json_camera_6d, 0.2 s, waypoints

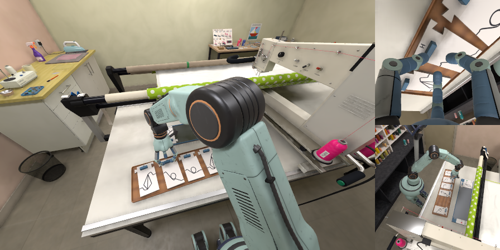R -106 176 637, 9 85 51, 37 45 -81, 34, tips 0 -25 146, 21 13 146, -22 13 146. Base. Head -14 44. Camera 630, 0 -72 -70
{"arm": {"position": [-0.106, 0.176, 0.637], "rotation": [0.926, -0.261, 0.272, 0.366, 0.450, -0.815], "gripper": 0.034, "thumb": [0.000, -0.025, 0.146], "index": [0.021, 0.013, 0.146], "middle": [-0.022, 0.013, 0.146]}, "base": [0.000, 0.000, 0.000], "head": [-0.244, 0.769]}

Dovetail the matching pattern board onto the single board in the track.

{"arm": {"position": [-0.104, 0.185, 0.652], "rotation": [0.927, -0.258, 0.272, 0.364, 0.449, -0.816], "gripper": 0.034, "thumb": [0.000, -0.025, 0.146], "index": [0.020, 0.013, 0.146], "middle": [-0.021, 0.013, 0.146]}, "base": [0.000, 0.000, 0.000], "head": [-0.244, 0.769]}
